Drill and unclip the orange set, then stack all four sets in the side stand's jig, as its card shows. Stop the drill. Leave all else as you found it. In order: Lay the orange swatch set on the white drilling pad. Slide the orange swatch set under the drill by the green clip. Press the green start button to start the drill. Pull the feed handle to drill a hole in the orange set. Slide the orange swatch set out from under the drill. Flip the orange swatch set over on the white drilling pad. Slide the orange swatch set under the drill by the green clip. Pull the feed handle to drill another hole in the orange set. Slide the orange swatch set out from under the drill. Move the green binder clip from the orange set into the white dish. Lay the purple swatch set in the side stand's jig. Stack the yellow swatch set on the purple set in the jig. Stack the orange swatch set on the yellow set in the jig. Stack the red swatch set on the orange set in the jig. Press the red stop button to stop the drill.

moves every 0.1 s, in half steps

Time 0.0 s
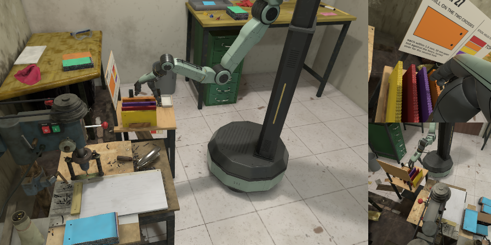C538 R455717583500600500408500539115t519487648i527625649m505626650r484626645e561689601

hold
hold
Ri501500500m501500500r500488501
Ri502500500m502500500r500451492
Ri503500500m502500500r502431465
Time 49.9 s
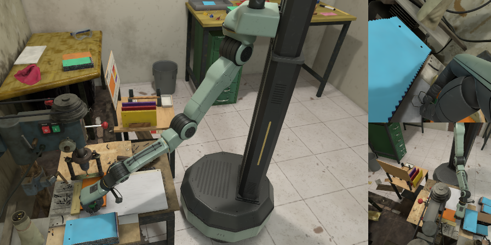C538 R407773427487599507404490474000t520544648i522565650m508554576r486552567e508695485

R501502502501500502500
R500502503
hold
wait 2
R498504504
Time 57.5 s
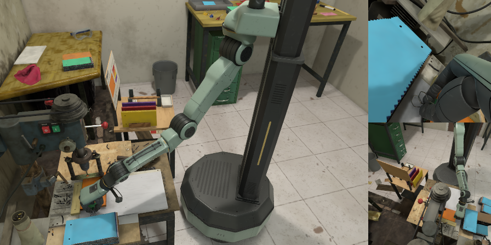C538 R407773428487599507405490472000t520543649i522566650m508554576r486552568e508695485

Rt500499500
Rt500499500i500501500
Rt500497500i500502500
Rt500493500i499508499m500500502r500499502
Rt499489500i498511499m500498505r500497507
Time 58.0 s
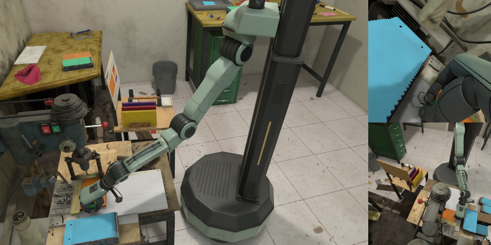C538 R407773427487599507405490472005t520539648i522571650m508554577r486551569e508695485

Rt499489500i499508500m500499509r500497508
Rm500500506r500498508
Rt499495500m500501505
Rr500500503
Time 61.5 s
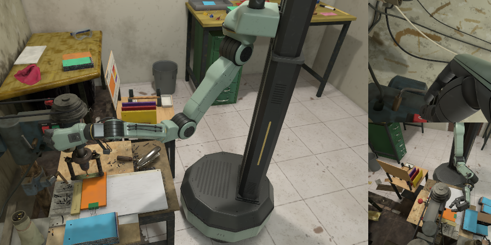C538 R380681446422530555439483423000t520542648i522570650m508552590r486548580e508695486

R498500507
R496498521
R495498532
R493500531
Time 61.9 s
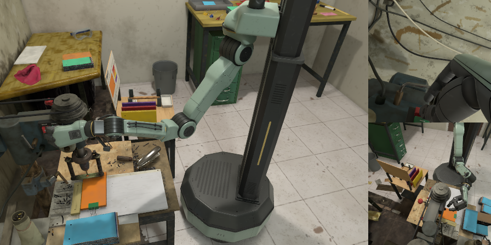C538 R379681451422530555439483423000t520542648i522570650m508552590r486548580e508696488

R493498526500502500500
R494498522
R496500521
R493500523t499498501
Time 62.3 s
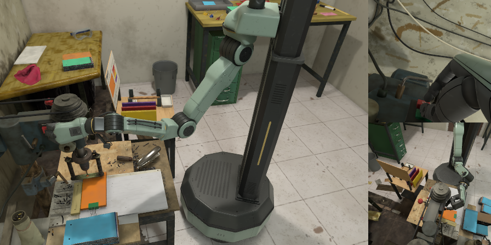C538 R378681454422530555439483423000t521545647i522570650m508552590r486548580e508697490

R492500522t498496502
Rt497493503
R494502515t496489503
Rt495487503
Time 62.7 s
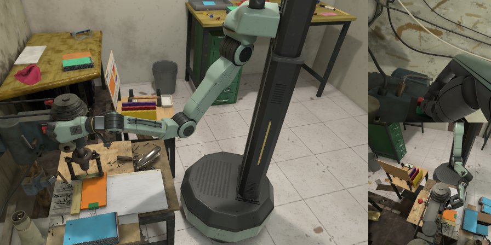C538 R378680456422530555439482423000t523552646i522570650m508552590r486548580e508697491

Rt494484504
Rt494482504
Rt493480505
Rt493479505
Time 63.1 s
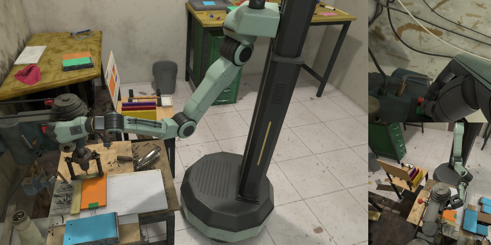C538 R378681455422530555439482423000t522551646i522570650m508552590r486548580e508697491

Rt492477505
R496500508t495488503i500498500
R500500487t497496502i500496500
R510502467499502498500t498498502i500496500
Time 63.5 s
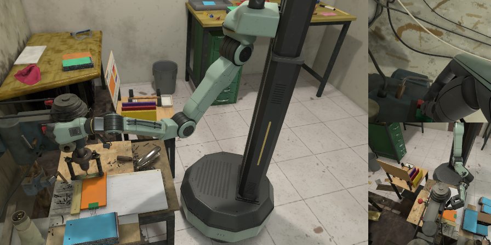C538 R378681453422531555438483423000t520548648i522567650m508552590r486548580e507697490

R523506452493502495500t499500501i501495500
R540514454484506490500
R567530478466514479500t501504499i501496499m500500499r500500499
R586544509451520470500t501509497i501492497m500499496r500500496
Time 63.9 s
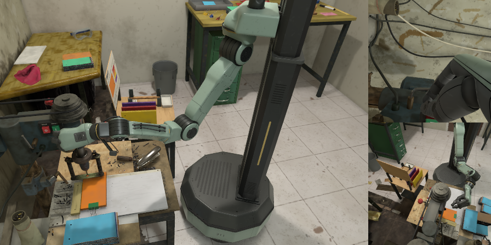C538 R390687446431550553431476432000t520548649i523564650m508552589r486548579e510697486

R592544530447524468500t501508498i501493498
R593542541449528467500t500504499i500497499m500500496r500500496
R590536557454530470500m500500496r500500497
R582526576459532474500r500501497
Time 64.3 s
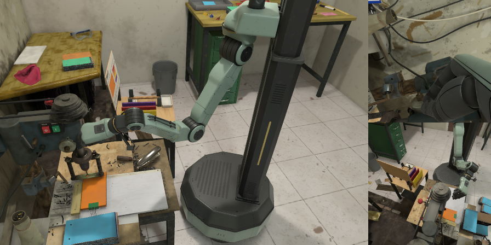C538 R411696456454580539414471458000t519549649i522564650m508552583r487549574e519704492

R571518591463534478500i501497499m500501498
R559512601468536482500
R549510609472538484500t501503499
R539506614470540485500t500503499
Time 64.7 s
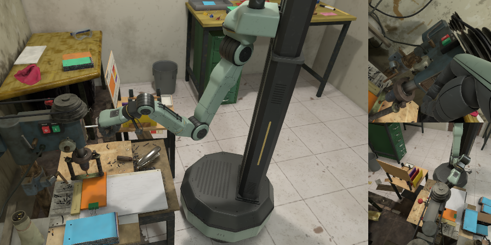C538 R425700477474593526404475490000t519549649i523564650m508553582r486549573e524710501

R526502617463544486500
R512500610455546487500
R495500588447544488500
R476500564443542489500
